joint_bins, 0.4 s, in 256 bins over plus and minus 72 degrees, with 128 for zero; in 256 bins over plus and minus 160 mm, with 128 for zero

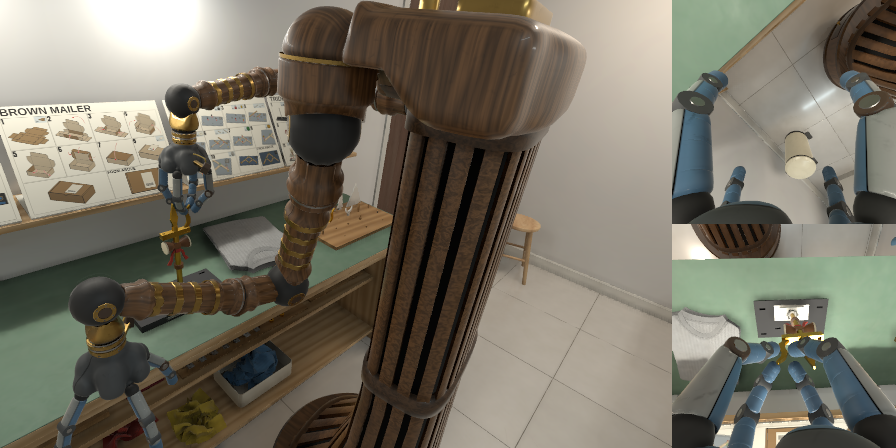R joints 5 91 -96 98 88 -82 59, 565 184 327, 3 3 -100, 82 56 4, 25, tips 0 -22 179, 22 0 178, 0 23 179, -22 0 179. L joints -46 21 114 123 -21 -113 12, 306 550 67, 0 0 -100, 0 -100 0, 195, tips 0 110 179, 110 0 179, 0 -110 179, -110 0 179. Torso joints 472. Base. Camera -283 774 791, 47 -76 -45, -82 -56 10

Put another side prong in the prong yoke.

143 131 130 143 130 128 127 32 128 128 128 128 128 128 128 128 128 128 128 128 128 128 128 128 128 128 128 255 128 128 128 128 128 128 128 128 128 128 128 128 127 128 128 128
